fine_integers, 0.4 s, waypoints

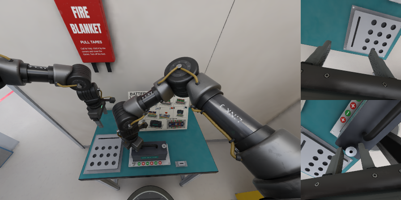R 365 80 116, 0 0 -100, -59 -80 0, 33. L 500 260 195, 0 0 -100, -100 -1 0, 84. Base. Head -2 45. Camera 132 -2 707, 71 -2 -70, -3 -100 0
36497,7958,11604,29808,-9806,54,3332,50012,25978,19477,22361,-22056,-6,8368,0,0,0,-304,7812

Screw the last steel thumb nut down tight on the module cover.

36504,7988,11572,31304,2121,34,1532,50002,25976,19482,22364,-22057,-10,8368,4,1,5,-305,7815
